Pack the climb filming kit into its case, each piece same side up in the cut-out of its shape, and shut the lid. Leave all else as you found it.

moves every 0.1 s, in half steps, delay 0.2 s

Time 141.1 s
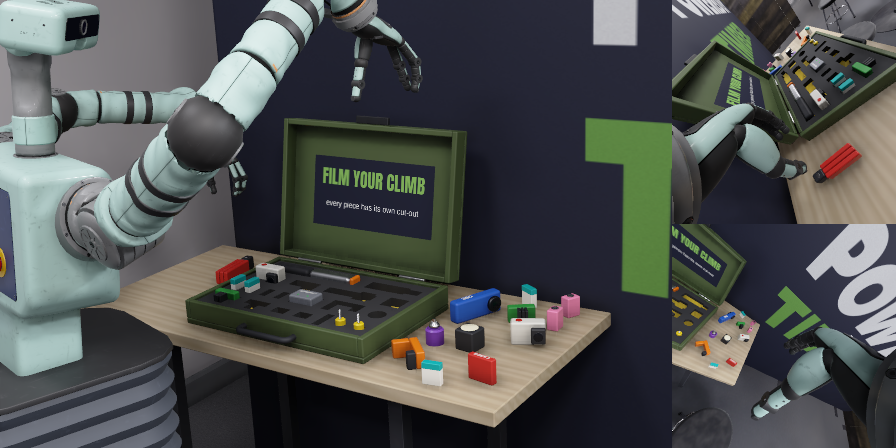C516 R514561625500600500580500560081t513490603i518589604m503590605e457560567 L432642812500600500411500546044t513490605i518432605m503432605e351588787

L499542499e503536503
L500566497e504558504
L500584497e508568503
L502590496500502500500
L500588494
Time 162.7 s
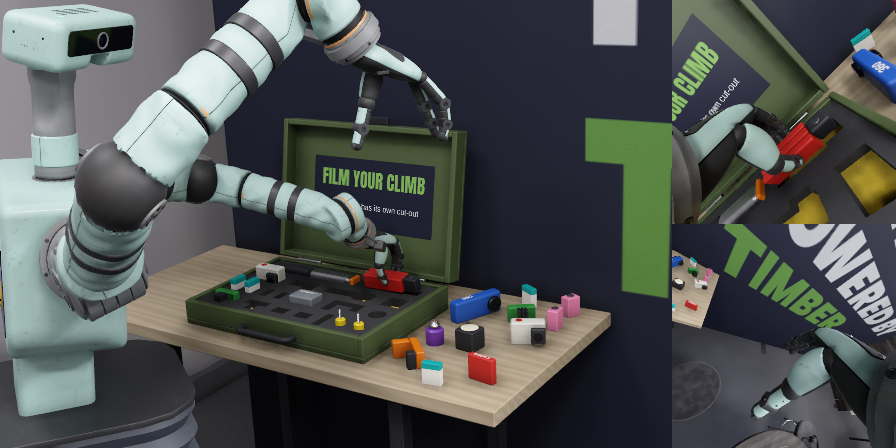C516 R515561547500600500594500533081t513490603i518589604m503590605e442561509 L517673747512598516442520421026t513481605i518442605m504442605e427616739

L496498493500500503500
L499500499488500508500
L502504509478500515500
L504508510479500516500
L504508507484500512500
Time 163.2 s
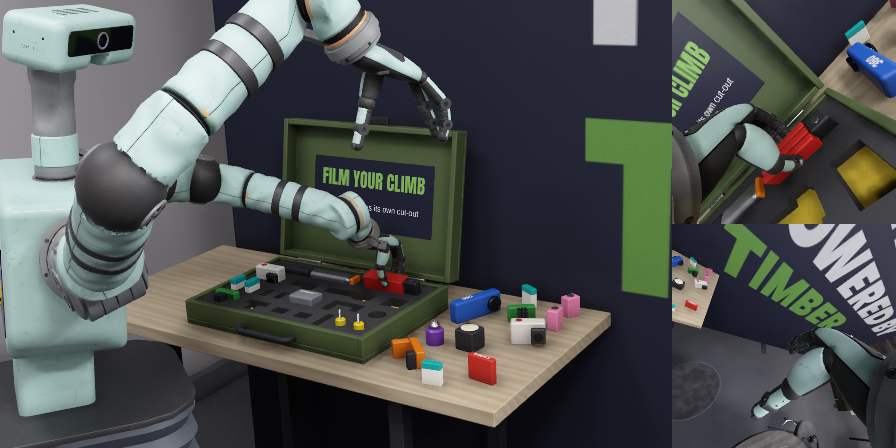C516 R515561547500600500594500533081t513490603i518589604m503590605e442561509 L517675747504600509441509420026t513481605i518442605m504442605e429616737

L501508504491500505500
L499506501
L497502500500500500500
hold
hold
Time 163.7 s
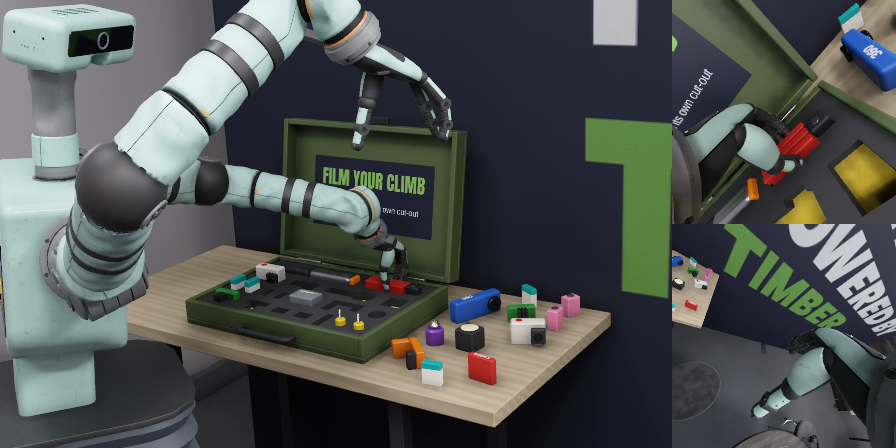C516 R515561547500600500594500533081t513490603i518589604m503590605e442561509 L518678747498600501441500420026t513481605i518442605m504442605e432617735

Lt501484496i499510498m500506498
Lt500494499i500504499m500502499
Lt500501500i500499500m500499500
Lt500501500i500499500m500499500
Lt500501500i500498500m500498500
Lt500502500i500498500m500498500
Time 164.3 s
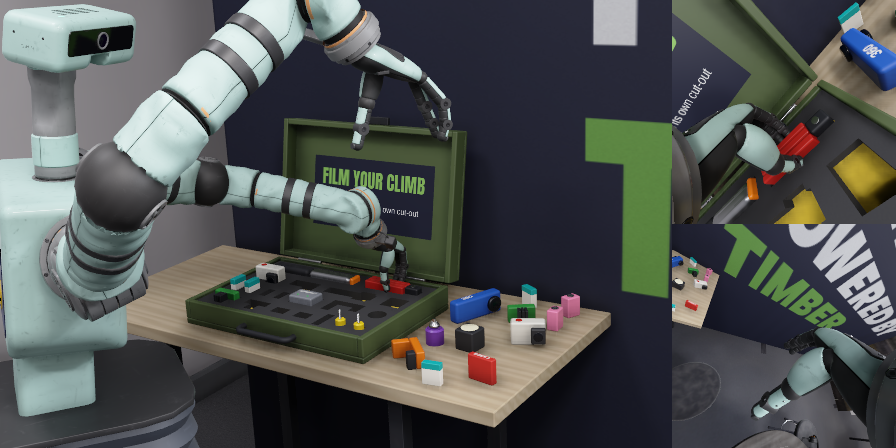C516 R515561547500600500594500533081t513490603i518589604m503590605e442561509 L518678747498600501441500420030t513483605i518441606m504441606e432617735

Lt500504500i500495500m500495500
hold
Lt500502500
hold
L497494500t500499500
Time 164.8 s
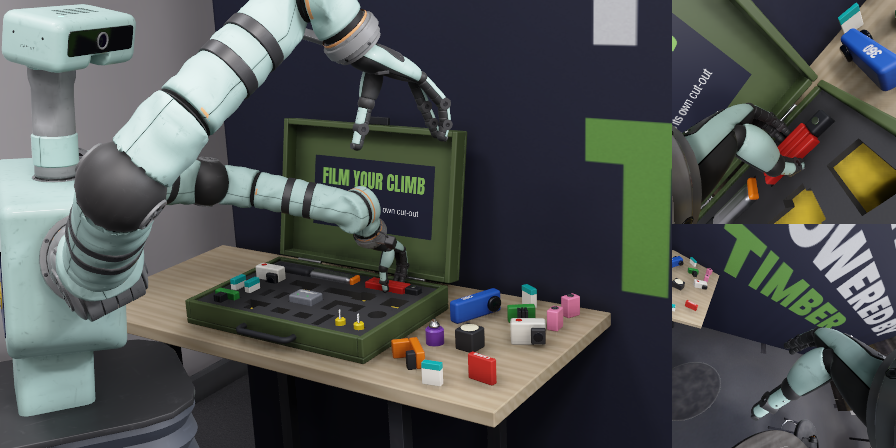C516 R515561547500600500594500533081t513490603i518589604m503590605e442561509 L518678747498600501441500420038t513487605i518436606m504436606e432617735

L496474501
L494454500t500502500i500498500m500498500
L483442496500504500500t500503500i500497500m500497500
L468438491500508500500e470462533
L453430486500514500500
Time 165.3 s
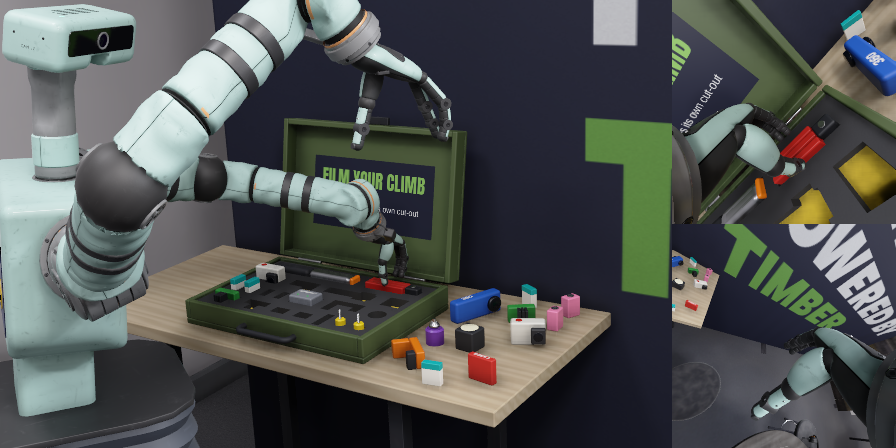C516 R515561547500600500594500533081t513490603i518589604m503590605e442561509 L517671747498600501440500420040t513487605i518434606m503434606e429613738

L440424481497518500500
L432422478497520500500
L429424478499520501500
L429426478499520501500
L428426477499522501500
